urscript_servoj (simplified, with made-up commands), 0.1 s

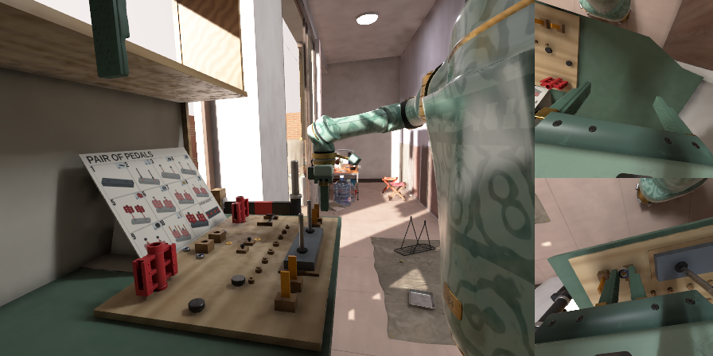R joints 105 96 -106 129 112 -98 65, 337 -423 883, 1 0 -100, 4 100 0, 18. L joints 137 51 -99 101 163 -131 99, 460 268 1141, 0 0 -100, 0 100 0, 110. Torso joints 266. Base. Camera 299 397 1078, 24 -96 -13, -97 -24 -5
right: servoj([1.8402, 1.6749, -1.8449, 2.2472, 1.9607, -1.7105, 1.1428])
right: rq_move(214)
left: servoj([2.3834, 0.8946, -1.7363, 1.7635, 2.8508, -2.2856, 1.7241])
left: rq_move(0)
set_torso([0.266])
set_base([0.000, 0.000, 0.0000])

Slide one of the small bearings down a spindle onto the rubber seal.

right: servoj([1.8664, 1.5586, -1.7544, 2.2973, 2.1025, -1.8308, 1.3531])
right: rq_move(254)
set_base([0.000, 0.000, -0.0003])
